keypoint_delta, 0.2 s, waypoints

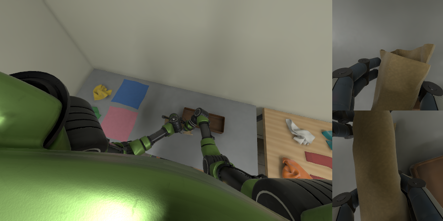R 121 951 279, -35 92 15, 48 4 88, 0, tips 0 -15 142, 12 -3 144, -12 -3 144. L 22 940 311, -25 96 7, 27 0 96, 21, tips 0 18 146, 12 -19 147, -12 -21 148. Base. Head 18 66. Camera 1824, 0 91 41, 100 0 0

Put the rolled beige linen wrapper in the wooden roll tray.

R503500499497499495501500503t500523488i500481488m500482489 L500500500497500484505500513t500492497i500506498m500509497 B500499500
